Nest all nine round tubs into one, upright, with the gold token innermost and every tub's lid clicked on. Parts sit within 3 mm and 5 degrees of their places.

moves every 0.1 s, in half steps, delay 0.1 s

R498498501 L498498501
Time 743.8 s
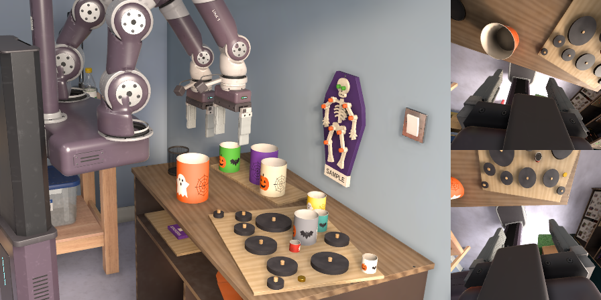C519 R508617611499600500559500420094e467505596 L485636683499600500559500419094e442524674

B500499503
B498497511
B496495521
B495492532
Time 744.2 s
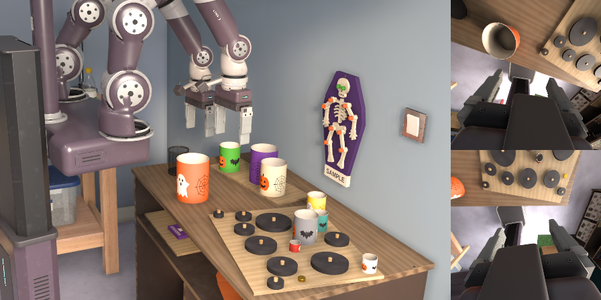C519 R508617613499600500561500421094e468505596 L484636684499600500560500420094e442524674

R495498497 B494489542
B492486552
B490484560
B490482567
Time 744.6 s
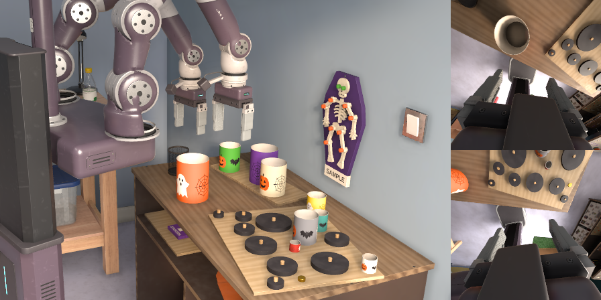C519 R508617620499600500571500429094e470505599 L475636688499600499570500429094e435524673

B489480573
B489479578
B488479580
B488479581
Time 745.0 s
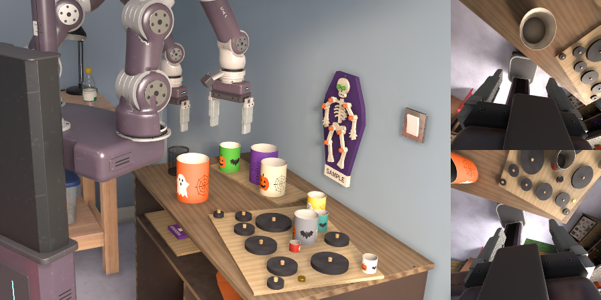C519 R507617633499600499585500447094e474505604 L459636692499600499584500446094e424524669

B488478581
B488478579
B489480576
B490481572
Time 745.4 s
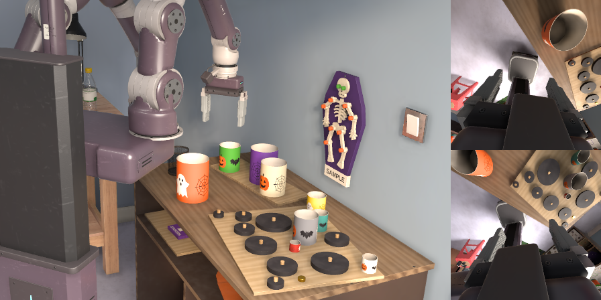C519 R502617646500600499595500468094e477506610 L442636692500600499595500467094e413524662

B490483565
B491484558
B492487549
B494489541
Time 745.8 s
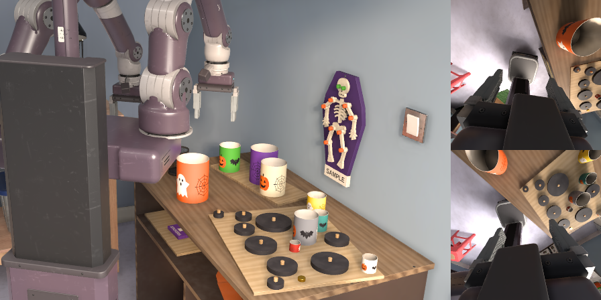C519 R496617656500600499599500486094e478506616 L429636690500600499599500485094e406524654

B495492531
B497495520
hold
hold
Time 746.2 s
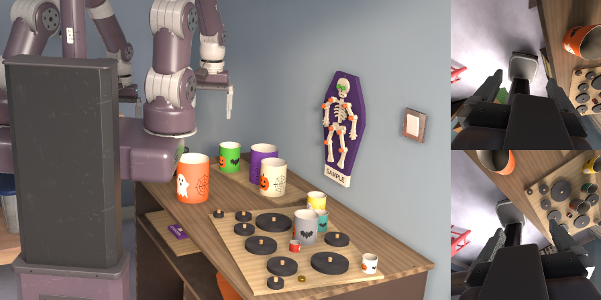C519 R493617659500600499600500494094e479506619 L423636688500600499600500493094e403524650

hold
R505506488500506500460 B500500500
R517514472500514500460
R529524456500524500460
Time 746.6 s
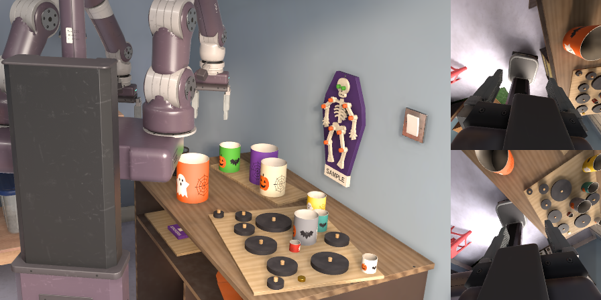C519 R494618658500600499600500491062e479506619 L423636688500600499600500493094e403524650

R539534446499530498476
R543538438499536498500
R541538439499538498500
R540536441499538498500
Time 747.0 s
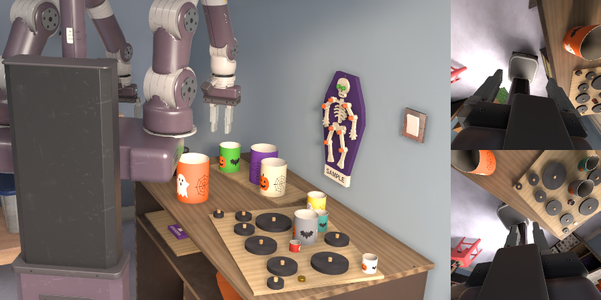C519 R503625647499600499595500469030e484507618 L423636688500600499600500493094e403524649

R540536443499538498500e536518496
R540536443499538498500
R538536444499538498500
R536534444499538498500
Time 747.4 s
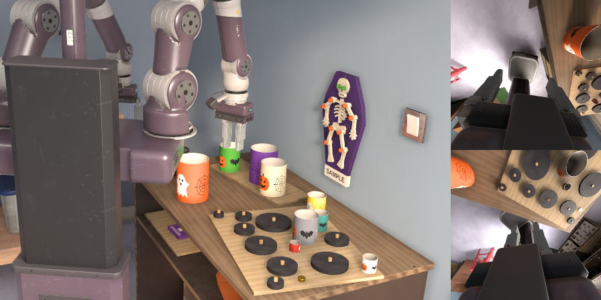C519 R511634636499600500583500444030e492511618 L423636688500600499600500493094e402525649

R537534446499538498500
R539536446499538498500
R539536446499538498500
R538536444499538498500
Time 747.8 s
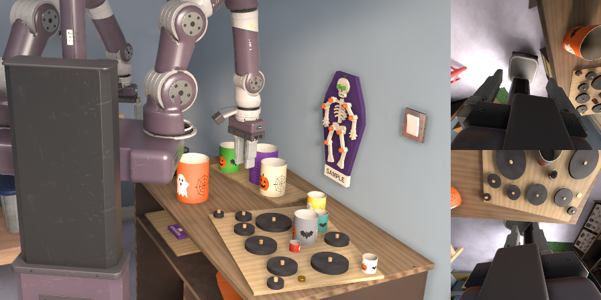C519 R519641625499600500564500423030e503516617 L423636688500600499600500493094e402525649

R538538444499538498500
R540540443499538498500
R542540441500538500500
R543542440500538500500
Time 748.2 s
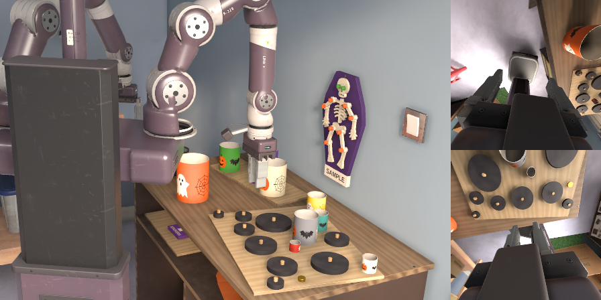C519 R528650613500600500540500408030e516523611 L423636688500600499600500493094e402525649

R545546438499536498500
R548550433499536498500
R551554430499538498500
R553558429499538498500
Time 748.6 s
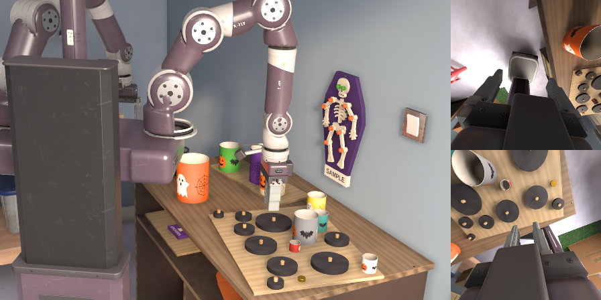C519 R537661600499600500514500401030e528533601 L423636688500600499600500493094e402525649

R553562429499534498500
R551566430499530498500
R550570432499528498500
R543572440499524498500
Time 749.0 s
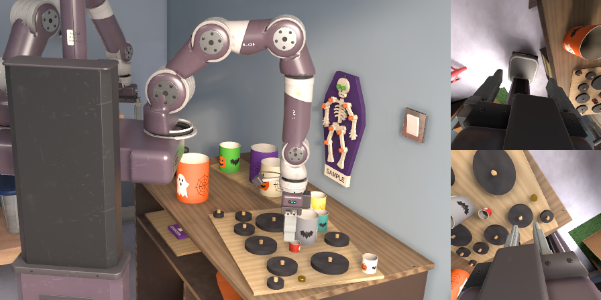C519 R548675586499600500490500401030e536547588 L423636688500600499600500493094e402525649

R536572450499520498500
R522558469499512498500
R510540485499506498500
R503520495
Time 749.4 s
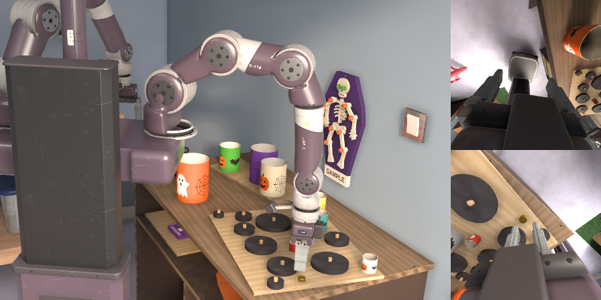C519 R554689577499600500478500402030e541562580 L423636688500600499600500493094e402525649

hold
hold
hold
hold
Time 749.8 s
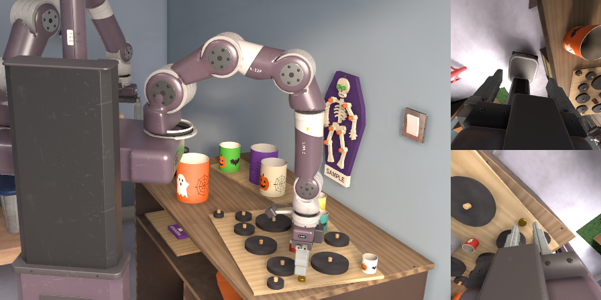C519 R555691577500600500478500403030e542565580 L423636688500600499600500493094e402525649

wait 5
R498496501
hold
hold
hold
R500514506500498500500
